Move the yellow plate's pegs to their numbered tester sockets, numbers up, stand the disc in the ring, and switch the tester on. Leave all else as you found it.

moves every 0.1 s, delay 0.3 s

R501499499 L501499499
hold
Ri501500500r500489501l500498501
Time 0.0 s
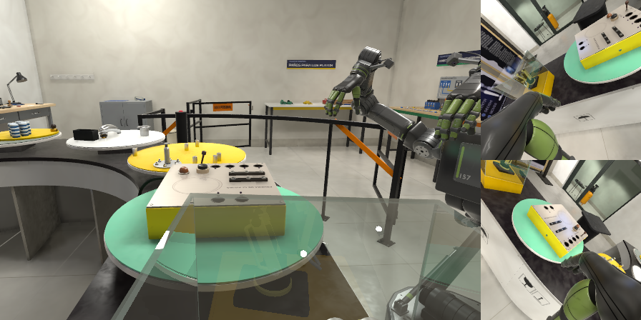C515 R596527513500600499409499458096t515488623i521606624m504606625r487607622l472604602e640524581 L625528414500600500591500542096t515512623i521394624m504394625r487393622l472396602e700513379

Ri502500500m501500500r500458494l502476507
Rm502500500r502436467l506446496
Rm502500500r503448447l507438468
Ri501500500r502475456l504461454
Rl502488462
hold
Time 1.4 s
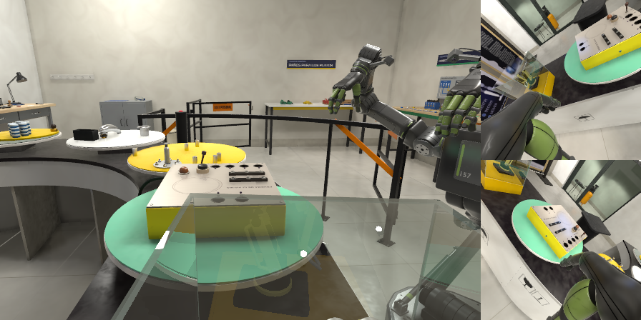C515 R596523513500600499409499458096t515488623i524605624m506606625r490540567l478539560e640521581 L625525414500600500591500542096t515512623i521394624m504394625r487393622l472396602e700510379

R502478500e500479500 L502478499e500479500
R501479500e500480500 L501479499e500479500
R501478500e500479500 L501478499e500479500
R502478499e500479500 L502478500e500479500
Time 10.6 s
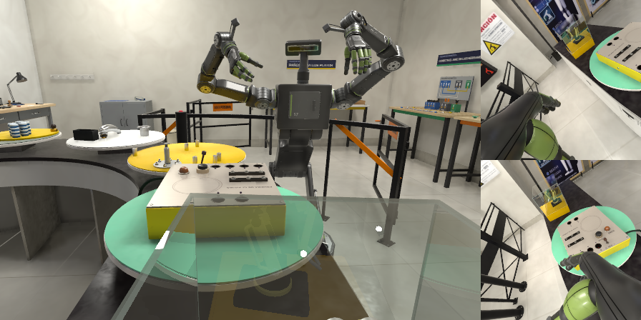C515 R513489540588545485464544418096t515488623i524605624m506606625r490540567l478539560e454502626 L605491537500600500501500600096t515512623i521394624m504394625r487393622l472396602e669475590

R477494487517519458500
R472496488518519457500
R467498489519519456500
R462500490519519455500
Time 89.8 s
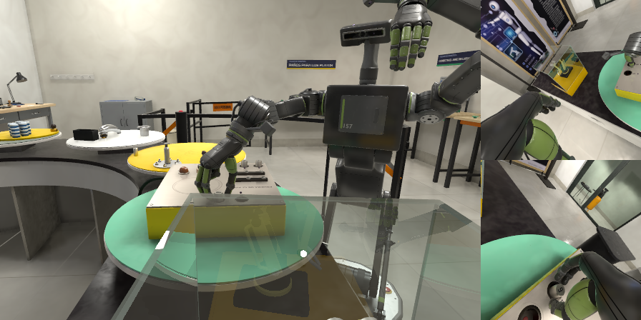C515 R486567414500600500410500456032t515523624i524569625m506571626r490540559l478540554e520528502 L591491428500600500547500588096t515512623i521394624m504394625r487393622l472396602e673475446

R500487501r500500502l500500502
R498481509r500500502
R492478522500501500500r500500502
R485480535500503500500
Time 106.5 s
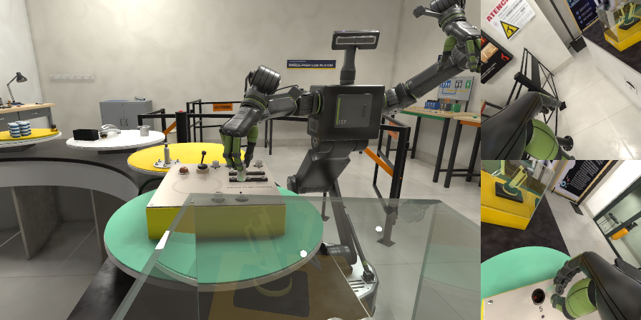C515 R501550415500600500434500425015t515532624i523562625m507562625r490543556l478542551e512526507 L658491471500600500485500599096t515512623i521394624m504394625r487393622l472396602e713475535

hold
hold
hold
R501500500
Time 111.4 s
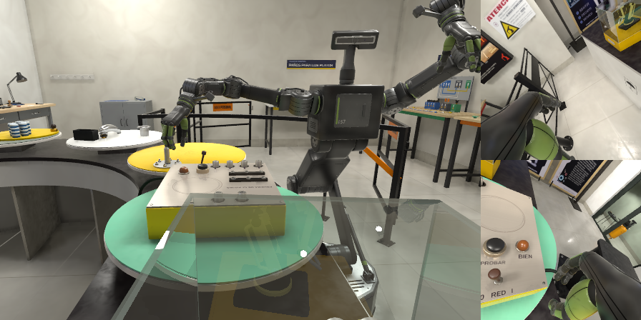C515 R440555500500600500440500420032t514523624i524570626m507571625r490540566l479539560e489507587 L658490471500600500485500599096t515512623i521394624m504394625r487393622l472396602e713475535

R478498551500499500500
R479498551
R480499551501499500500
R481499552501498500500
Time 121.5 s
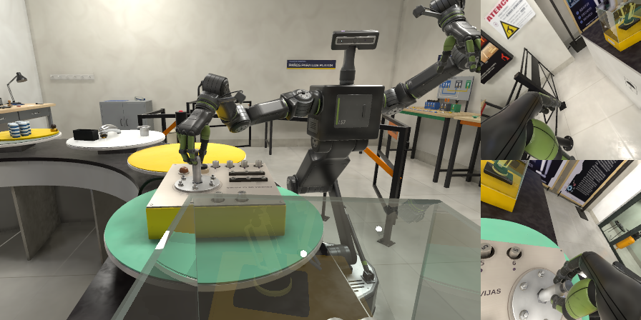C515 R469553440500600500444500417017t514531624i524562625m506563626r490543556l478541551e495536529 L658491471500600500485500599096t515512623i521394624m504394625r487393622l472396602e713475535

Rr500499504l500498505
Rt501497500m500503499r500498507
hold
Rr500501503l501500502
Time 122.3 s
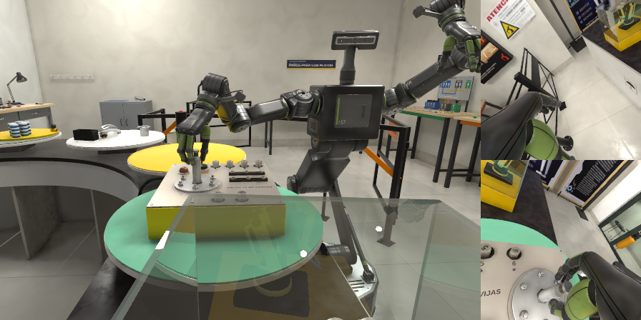C515 R469553440500600500444500417032t515524624i523570625m506570625r490541563l478539557e496536529 L658491471500600500485500599096t515512623i521394624m504394625r487393622l472396602e713475535

R501462504r500499501
R502468518500501500500l501500501
R502482537500502500500
R501497546499503500500e473489554
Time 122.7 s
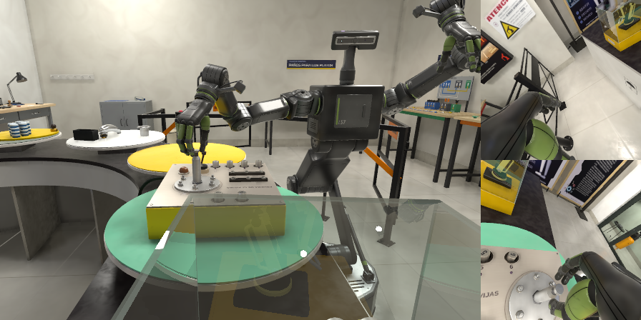C515 R469544440500600500444500417032t515524624i523570625m506571625r490541566l478539559e497533527 L658491471500600500485500599096t515512623i521394624m504394625r487393622l472396602e713475535

R502506545500503500500e473466569
R504510542500503500500e481442573
R505513545501504500500e494436568
R504515549501505498500
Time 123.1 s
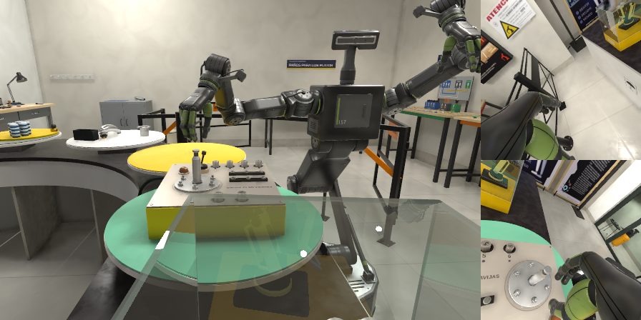C515 R469539454500600499441499419032t515524624i523570625m506571625r490540566l479539559e491529538 L658490471500600500485500599096t515512623i521394624m504394625r487393622l472396602e713475535

R503514547500504498500
R502513542500504498500
R501513530
R501511516
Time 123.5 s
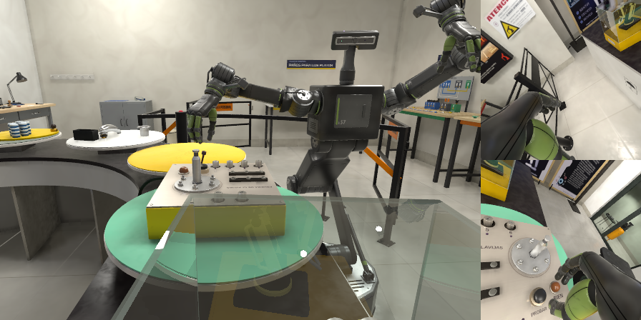C515 R470545473499600500437499423032t515524624i523570625m506571625r490540566l479539560e487506567 L659491471500600500485500599096t515512623i521394624m504394625r487393622l472396602e713475535

R501506506
hold
hold
hold
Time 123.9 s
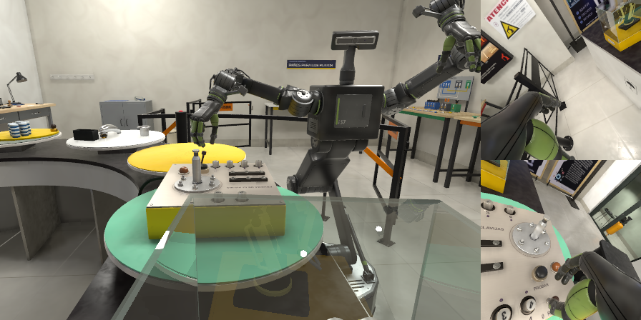C515 R470550484500600500435500424032t515524624i523570625m506571625r490540566l479539560e490499580 L658490472500600500485500599096t515512623i521394624m504394625r487393622l472396602e713475535

R501499501
hold
hold
R501500500
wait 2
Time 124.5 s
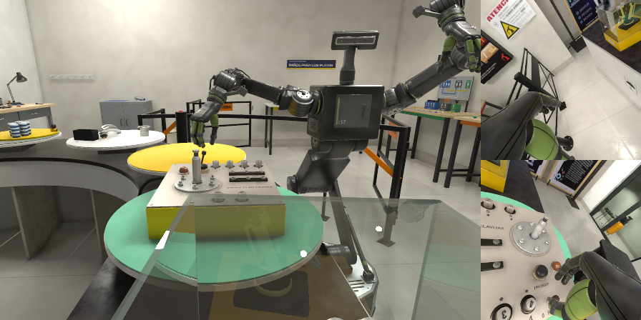C515 R470550484500600500435500424032t515524624i523570625m506571625r490540566l479539560e490499580 L658490471500600500485500599096t515512623i521394624m504394625r487393622l472396602e713475535

hold
R499506499
R497514498
R498519499
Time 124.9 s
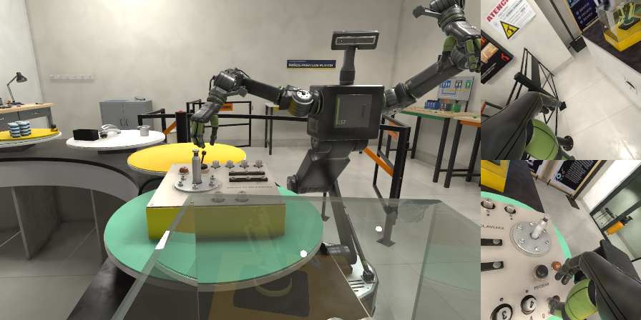C515 R470551484500600500435500424032t515524624i523570625m506571625r490540566l479539560e490499580 L658490471500600500485500599096t515512623i521394624m504394625r487393622l472396602e713475535

R498519500
R496512500
R494504500
R493500500
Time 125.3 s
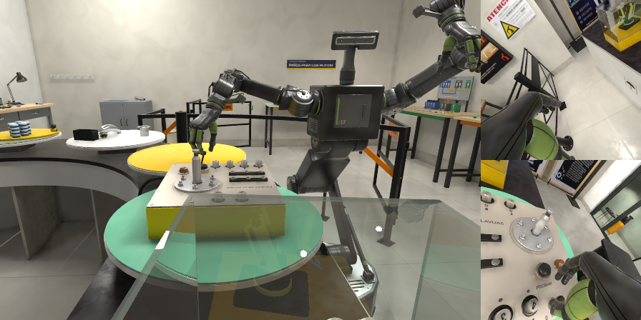C515 R469557483500600500435500424032t515524624i523570625m506571625r490540566l479539560e489500579 L658490471500600500485500599096t515512623i521394624m504394625r487393622l472396602e713475535

R493499500
R492498500
R492498500
R495498500t499501500
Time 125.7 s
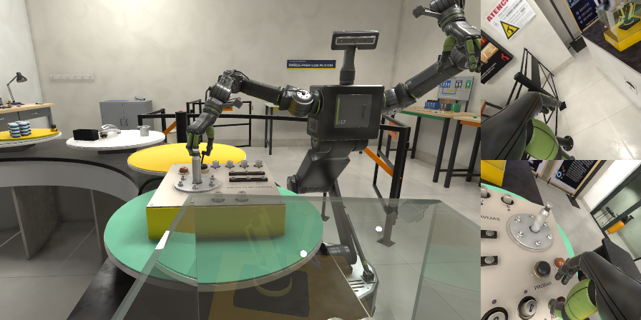C515 R466560483500600500435500424032t516523624i523570625m506571625r490540566l479539560e489500578 L658490471500600500485500599096t515512623i521394624m504394625r487393622l472396602e713475535

hold
R501498501
hold
hold
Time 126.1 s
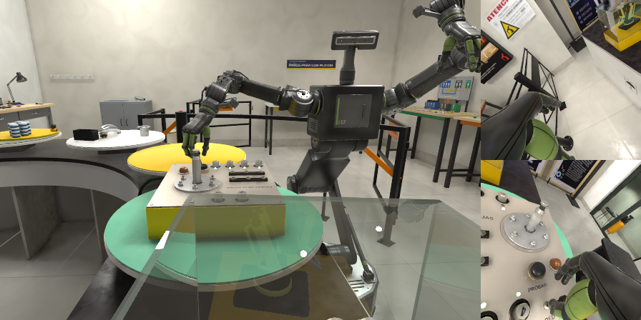C515 R463560482500600500435500424032t515523624i523570625m506571625r490540566l479539560e489501577 L658490471500600500485500599096t515512623i521394624m504394625r487393622l472396602e713475535

R501499501
R501495501
R501487501
R504476501
R507467501
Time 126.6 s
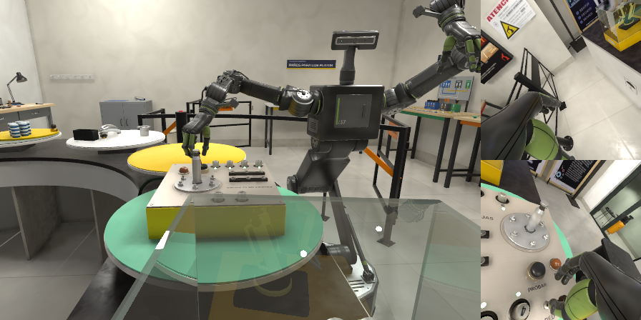C515 R463559483500600500435500424032t515524624i523570625m506571625r490540566l479539560e489501577 L658490471500600500485500599096t515512623i521394624m504394625r487393622l472396602e713475535

R517462501
R530463502
R540467503
R544470504
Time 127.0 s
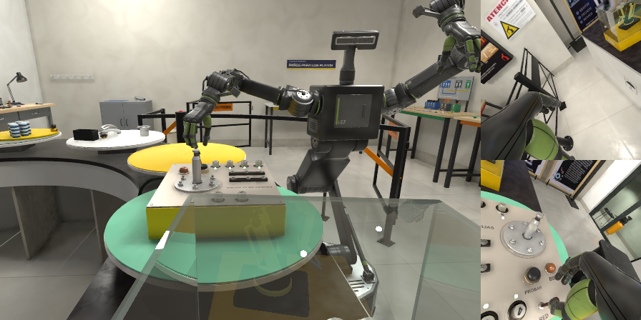C515 R465549483500600500435500424032t515524624i523570625m506571625r490540566l479539560e489500578 L658490471500600500485500599096t515512623i521394624m504394625r487393622l472396602e713475535

R542473504500500500500
R538476503
R530481502
R521487501
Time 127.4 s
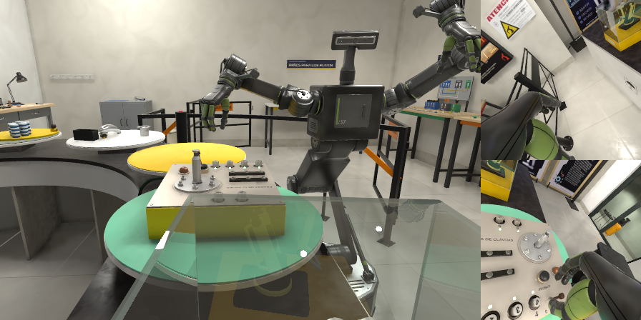C515 R482535484500600500435500424032t515524624i523570625m506571625r490540566l479539560e490496579 L658490471500600500485500599096t515512623i521394624m504394625r487393622l472396602e713475535

R513492501
R506496501500500500500
hold
hold
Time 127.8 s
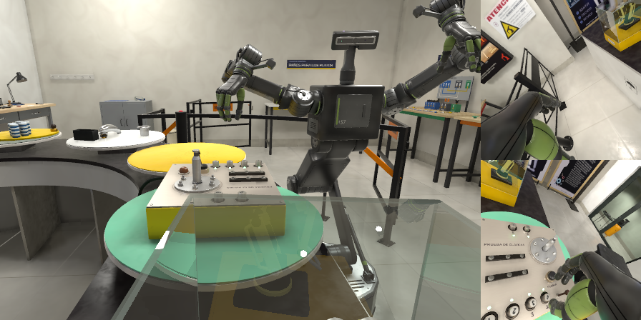C515 R493528485500600500435500424032t515524624i523570625m506571625r490540566l479539560e491494577 L658491471500600500485500599096t515512623i521394624m504394625r487393622l472396602e713475535

hold
hold
hold
hold
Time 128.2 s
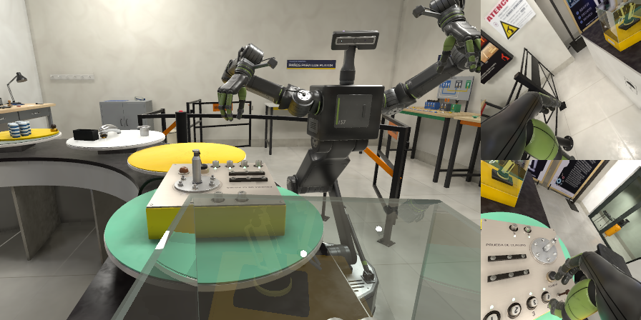C515 R493528485500600500434500424032t515524624i523570625m506571625r490540566l479539560e491494577 L658490471500600500485500599096t515512623i521394624m504394625r487393622l472396602e713475535

hold
hold
hold
hold
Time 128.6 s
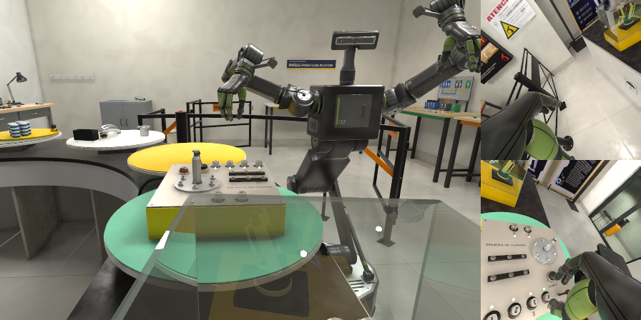C515 R493528485500600500435500424032t515524624i523570625m506571625r490540566l479539560e491494577 L658490471500600500485500599096t515512623i521394624m504394625r487393622l472396602e713475535

done
